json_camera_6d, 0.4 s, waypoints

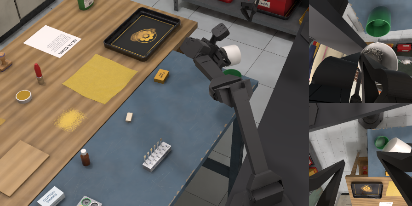R 348 -322 1847, 10 66 74, -37 72 -59, 66. L 264 -146 1836, 75 22 62, -38 -63 68, 4. Camera 1377, -6 -70 -71
{"right": {"position": [0.348, -0.322, 1.847], "rotation": [0.924, 0.218, -0.314, -0.370, 0.715, -0.593], "gripper": 0.066}, "left": {"position": [0.264, -0.146, 1.836], "rotation": [-0.537, 0.750, 0.386, -0.385, -0.625, 0.679], "gripper": 0.004}}

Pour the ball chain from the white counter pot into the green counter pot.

{"right": {"position": [0.348, -0.322, 1.847], "rotation": [0.924, 0.219, -0.313, -0.370, 0.715, -0.593], "gripper": 0.066}, "left": {"position": [0.295, -0.149, 1.853], "rotation": [-0.388, 0.761, 0.520, -0.380, -0.646, 0.662], "gripper": 0.000}}
